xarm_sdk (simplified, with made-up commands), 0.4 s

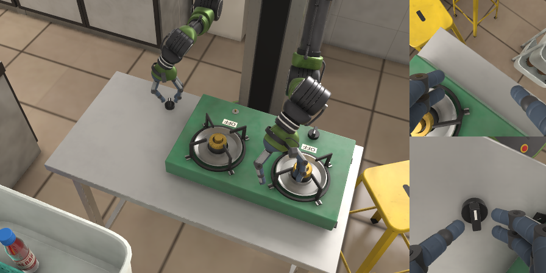R 444 -107 46, 6 19 -98, -67 73 11, 32, tips 0 -24 146, 12 24 146, -12 24 147. L 602 450 253, 28 32 -91, 75 -66 0, 79, tips 0 49 145, 12 -47 147, -12 -47 146. Base. Camera 1209 673 1211, -48 -38 -79, -63 77 1
right.set_servo_cartesian([443.6, -107.5, 46.3, 173.9, 9.9, -138.4])
right.set_gripper_position(213)
right.move_thumb(0.0, -24.5, 145.6)
right.move_index(11.5, 24.4, 146.3)
right.move_middle(-11.5, 23.9, 146.5)
left.set_servo_cartesian([602.2, 449.7, 252.7, -179.9, -25.1, 48.6])
left.set_gripper_position(530)
left.move_thumb(0.0, 48.6, 145.0)
left.move_index(11.5, -47.3, 146.8)
left.move_middle(-11.5, -47.1, 146.5)
base.move(0.0, 0.0, 0.0)

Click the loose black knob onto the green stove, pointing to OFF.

right.set_servo_cartesian([444.0, -107.2, 33.2, 173.7, 9.9, -138.4])
right.set_gripper_position(121)
right.move_thumb(0.0, -16.8, 145.6)
right.move_index(11.5, 18.3, 146.3)
right.move_middle(-11.5, 16.3, 146.5)
left.set_servo_cartesian([602.1, 449.6, 252.8, -179.9, -25.1, 48.6])
left.set_gripper_position(535)
left.move_thumb(0.0, 48.8, 145.0)
left.move_index(11.5, -47.9, 146.7)
left.move_middle(-11.5, -47.0, 146.4)
base.move(0.1, 0.0, 0.0)
